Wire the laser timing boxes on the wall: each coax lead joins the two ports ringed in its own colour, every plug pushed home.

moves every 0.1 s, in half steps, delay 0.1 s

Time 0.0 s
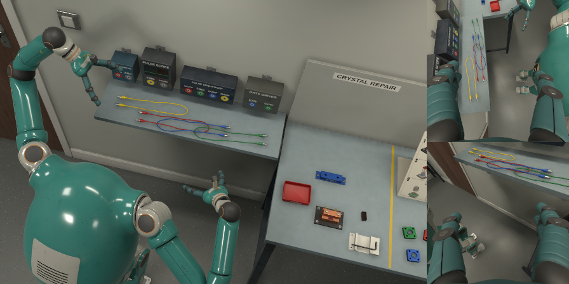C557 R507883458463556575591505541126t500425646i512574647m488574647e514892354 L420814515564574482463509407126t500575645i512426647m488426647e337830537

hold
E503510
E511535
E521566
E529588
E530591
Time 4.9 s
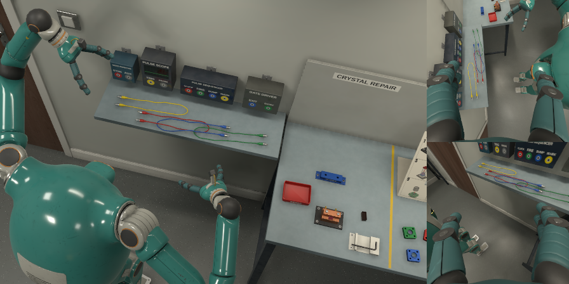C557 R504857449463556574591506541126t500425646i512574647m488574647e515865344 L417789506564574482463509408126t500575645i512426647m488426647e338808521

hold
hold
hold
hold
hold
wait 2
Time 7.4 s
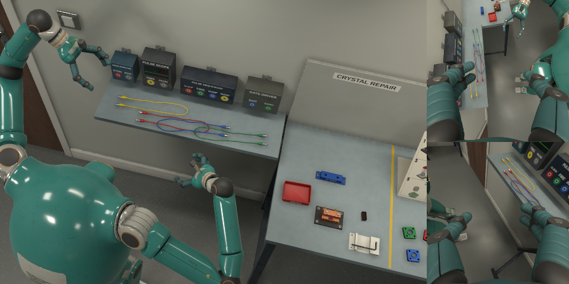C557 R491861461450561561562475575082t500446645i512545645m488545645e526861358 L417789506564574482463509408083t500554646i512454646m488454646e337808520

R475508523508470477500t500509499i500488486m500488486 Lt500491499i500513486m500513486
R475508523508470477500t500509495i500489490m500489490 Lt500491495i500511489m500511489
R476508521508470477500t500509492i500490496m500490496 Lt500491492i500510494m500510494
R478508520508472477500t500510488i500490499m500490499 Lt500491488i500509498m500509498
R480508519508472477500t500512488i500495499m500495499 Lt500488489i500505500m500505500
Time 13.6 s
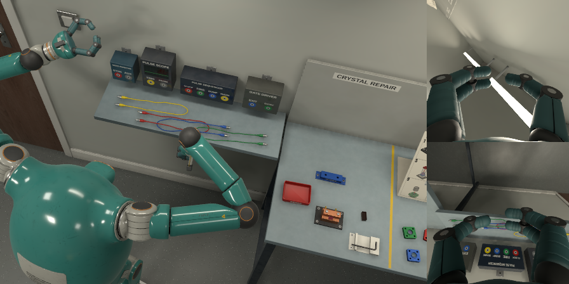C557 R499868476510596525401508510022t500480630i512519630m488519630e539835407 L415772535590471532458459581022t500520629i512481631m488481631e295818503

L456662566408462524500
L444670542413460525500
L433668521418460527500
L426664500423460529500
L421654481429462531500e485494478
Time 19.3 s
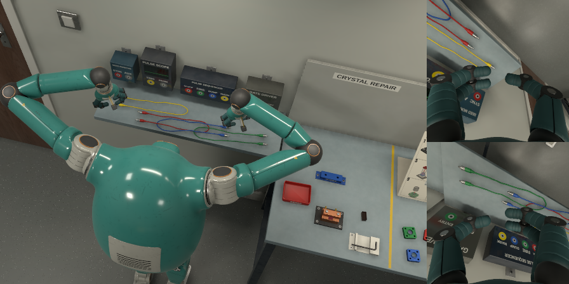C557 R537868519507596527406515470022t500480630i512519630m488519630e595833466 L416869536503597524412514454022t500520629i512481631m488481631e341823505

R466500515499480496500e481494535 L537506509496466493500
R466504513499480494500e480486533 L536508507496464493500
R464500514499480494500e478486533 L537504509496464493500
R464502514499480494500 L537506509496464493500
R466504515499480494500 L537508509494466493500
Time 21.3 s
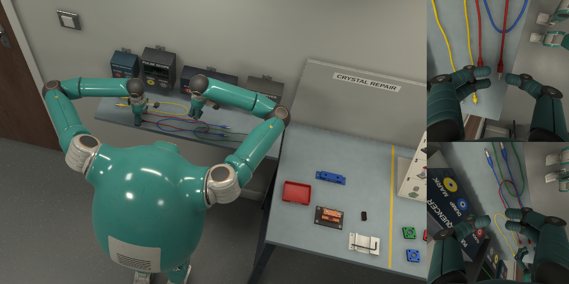C557 R502870533506596527454527415022t500480630i512519630m488519630e569829497 L442897540502599513488514402022t500520629i512481631m488481631e366845527

hold
L503512497
L505524495500502500500
L505528495498504500500
L505526495
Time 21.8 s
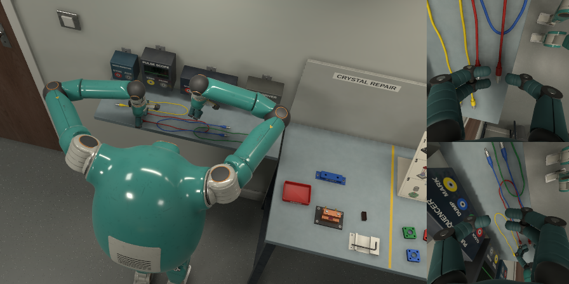C557 R502870533506596527454527415022t500480630i512519630m488519630e569829497 L442900539502599514487514402022t500520629i512481631m488481631e366847526

L503522493
L500516492498502498500
L498510492494500499500
L498504490492500502500
L498502492492500502500
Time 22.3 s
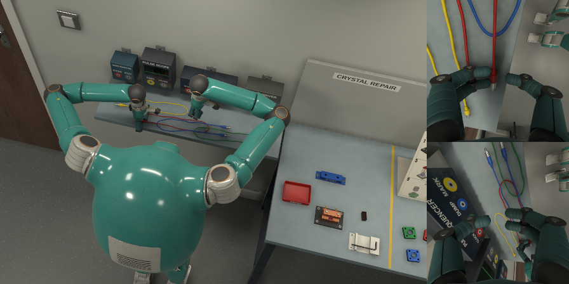C557 R502870533506596527454527415022t500480630i512519630m488519630e569829497 L443905537502599511486511402022t500520629i512481631m488481631e366850526

L499504496492500502500
L500506498492500502500
L500506498490500500500
L500506498490500500500
L502504498492500502500
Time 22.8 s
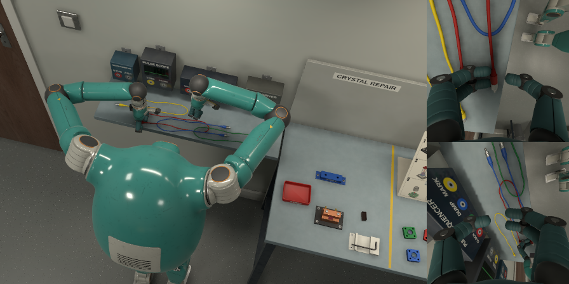C557 R502870533506596527454527416022t500480630i512519630m488519630e569829497 L442906536501600503486503401022t500520629i512481631m488481631e367851526

hold
hold
Li500499500
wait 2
L500504500
Li500499501
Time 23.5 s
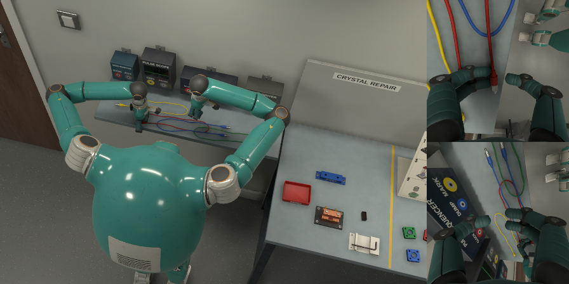C557 R502870533506596527454527415022t500480630i512519630m488519630e569829497 L443906536500600500486500401022t500520629i512481630m488481630e368851526

Lm500499501
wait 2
Lt500495500i500504501m500504501
hold
Lt500495500i500505500m500505500
Lt500501499i500505500m500505500
Li500505500m500505500
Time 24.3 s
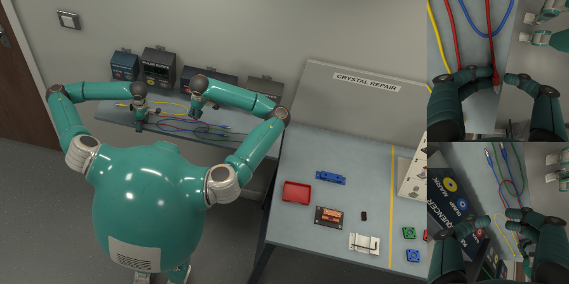C557 R502870533506596527454527415022t500480630i512519630m488519630e569829497 L443906535500600500486500401017t500518630i512484630m488484630e368851526

Lm500504500
Li500504501m500504501
Li500504501m500504501
Li500504501m500504501
Li500504500m500505500
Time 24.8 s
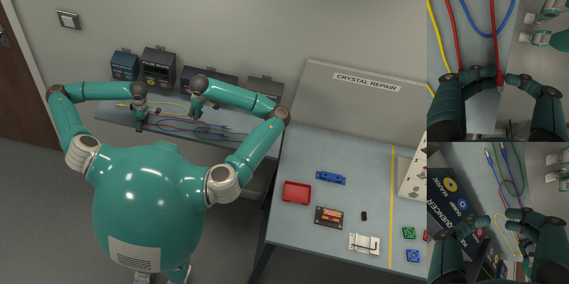C557 R502870533506596527454527415022t500480630i512519630m488519630e569829497 L443906536500600500486500401012t500519629i512490630m488491630e368851526

Lt500493498i500503498m500503498
Lt500484492i500509494m500509494
Lt500476485i500516489m500516489
Lt500475482i500518488m500518488
hold
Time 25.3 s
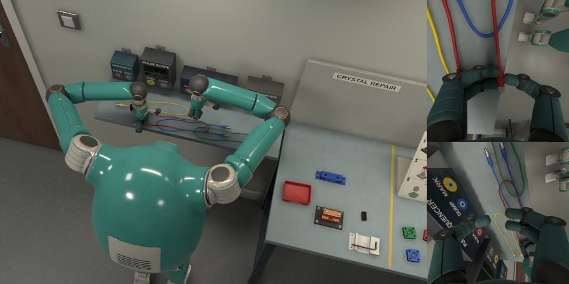C557 R502870533506596527454527415022t500480630i512519630m488519630e569829497 L442907535500600500486500401004t500516629i512495629m488495629e368851526

L499502504t500476482
R485502505498498500500 L491490506t500475482i500518488m500519488
R455504512496492499500 L480470510500502500500
R426506518496488499500e441476537 L456458516500506500500
R407508522494486499500e423472541 L431462521500508500500t500475482i500520487m500521486
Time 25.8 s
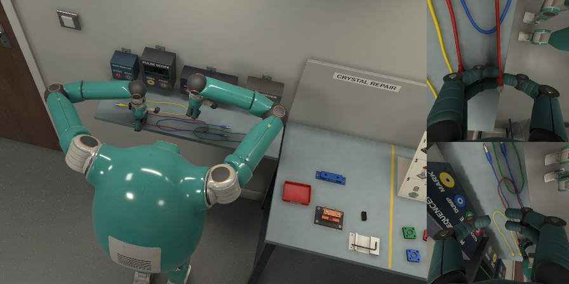C557 R498870534506596526456525414022t500480630i512519630m488519630e566829500 L441904536500600500485500401003t500514629i512495630m488494630e366849526

R401508523494486499500 L413472523500506500500
R399508524494486499500 L409480524500506500500
R399510526494486499500 L409490524498506500500
R399508526494484499500 L409494522e441458443
R401512523494484499500 L407498522t500475481i500521485m500522485
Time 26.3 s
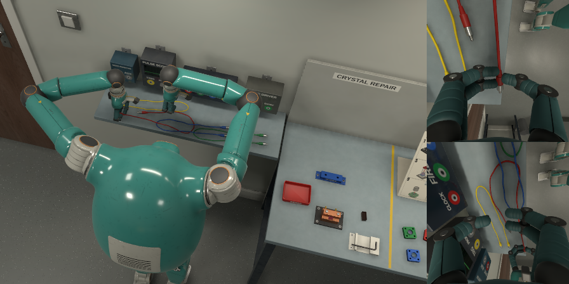C557 R472873540504598520468520408022t500480630i512519630m488519630e542826510 L419897542500600499479500402003t500514630i512494631m488493631e349839514

R402522521496484499500 L406498520
R414544518496486499500 L416500518
R434566514496488501500 L432500515
R457578507496492501500 L455500510
R475578505498494500500
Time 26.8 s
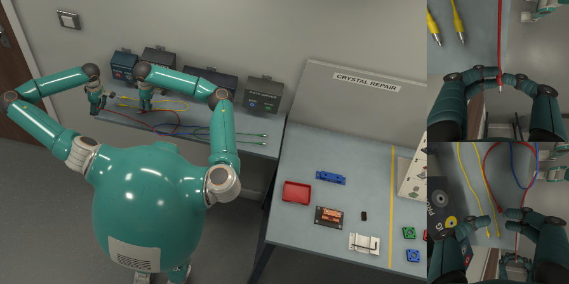C557 R449880545503599515480515403022t500480630i512519630m488519630e517830513 L397896547500600499479500402003t500514630i512494631m488493631e337830500

R487564505
R497548505 L500500500
R499528504
R500512502
R500502500
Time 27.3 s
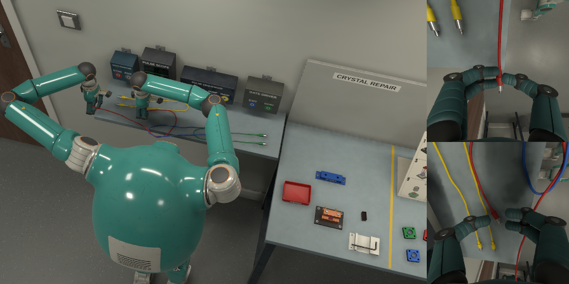C557 R444897547503599514484514402022t500480630i512519630m488519630e513838512 L393896548500600500479500402003t500514630i512494631m488493631e336829499

hold
hold
R500500502500494500500
R498500502500486500500
R499500504500482500500
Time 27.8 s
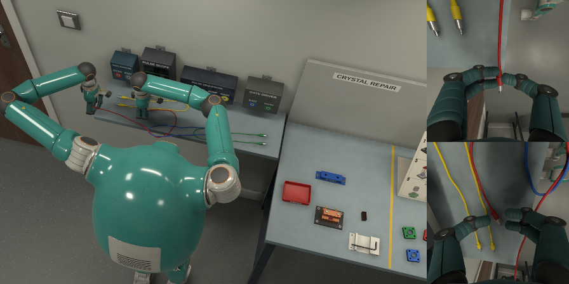C557 R444898547502599514487514402022t500480630i512519630m488519630e513839512 L393896548500600500479500402003t500514630i512494631m488493631e336829499

R499500504500480500500
R499502504500478500500
R497502505500478500500
R497500505500480500500
R497500503500480500500e503494503
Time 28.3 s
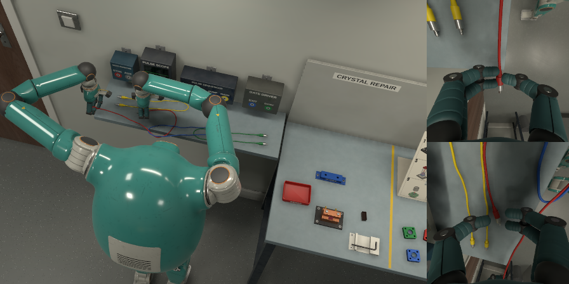C557 R444898548499599514506514401022t500480630i512519630m488519630e514839512 L393896548500600500479500402003t500514630i512494631m488493631e336829499

R499500504500478500500
R499502504500478500500
R497504505500480502500
R497512505500484500500
R499522504500490500500
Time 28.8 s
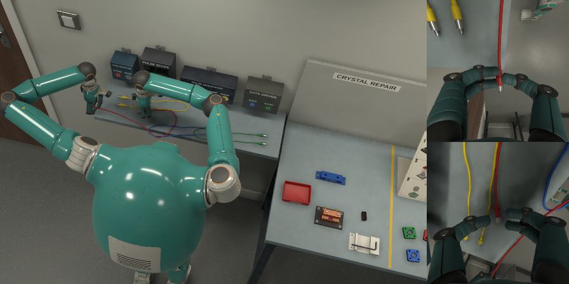C557 R443899549496599513525514404022t500480630i512519630m488519630e515838513 L393896548500600500479500402003t500514630i512494631m488493631e336829499

R498528502
R500528498
R501522496
R504514489496500499500
R505506485493500497500
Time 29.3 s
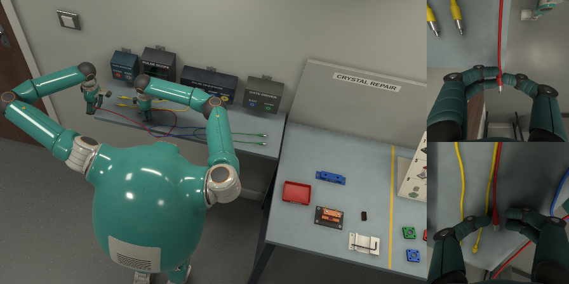C557 R443905549496599513527513405022t500480630i512519630m488519630e514842512 L393896548500600500479500402003t500514630i512494631m488493631e336829499

R504502489491500498500
R501504494491500498500
R501508496491500496500
R502508498491500496500
R502506498491500498500
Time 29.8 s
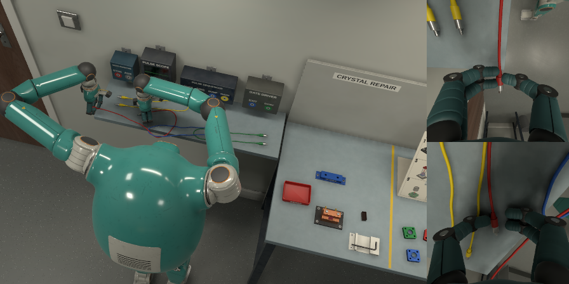C557 R444906546499600505528505404022t500480630i512519630m488519630e513843512 L393896548500600500479500402003t500514630i512494631m488493631e336829499

R502506498491500498500
R502506498i500501501m500501501
hold
hold
Rt500505500i500496501m500496501
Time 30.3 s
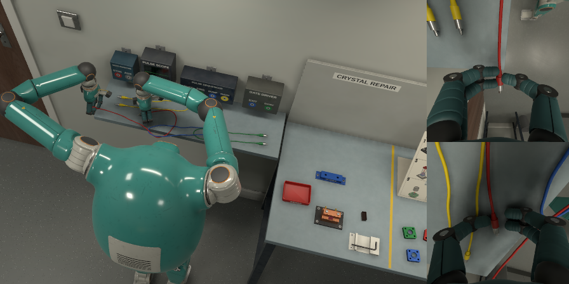C557 R444906546500600500528500404021t500480629i512518630m488518630e511843512 L393896548500600499479500402003t500514630i512494631m488493631e336829499

hold
Ri500496501m500496501
Rt500503501i500496501m500496501
Rt500503501i500496501m500496501
Ri500496500m500495500
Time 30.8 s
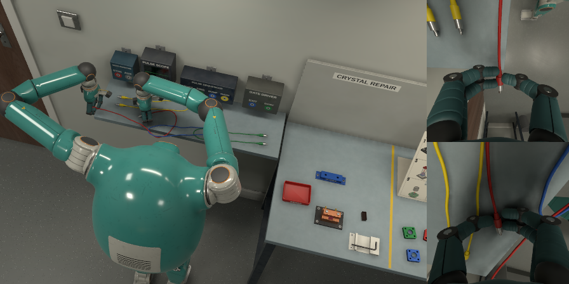C557 R444906546500600500528500404011t500485629i512513630m488514630e511843512 L393896548500600500479500402003t500514630i512494631m488493631e336829499

Rt500498500i500495500m500501500
Ri500495500m500501500
Rt500499500i500501500m500500501
Rt500509496i500495497m500493497
Rt500518489i500489492m500486492
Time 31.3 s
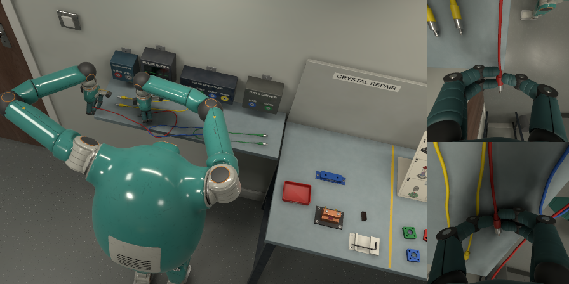C557 R444907546500600500528500404009t500485629i512508630m488512630e511843512 L393896548500600500479500402003t500514630i512494631m488493631e336829499

Rt500523483i500483488m500481488
Ri500483489m500481489
hold
R500486502500504500500t500520485 L502486508
R501456504500508500500t500521485i500482489 L505462522
